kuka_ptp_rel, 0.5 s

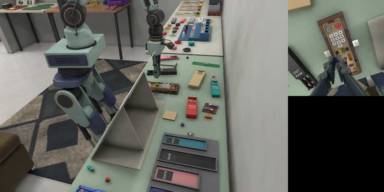R joints -14 34 -16 128 24 22 -6, 403 4 79, 0 0 -100, -27 -96 0, 8. Torso joints 417. Base. Camera 472 -951 588, -13 82 -56, 99 11 -6

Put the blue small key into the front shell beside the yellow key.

PTP_REL {A1 3.56, A2 3.16, A3 2.84, A4 -1.63, A5 -0.72, A6 -1.81, A7 -5.17}
GRIP(5.6)
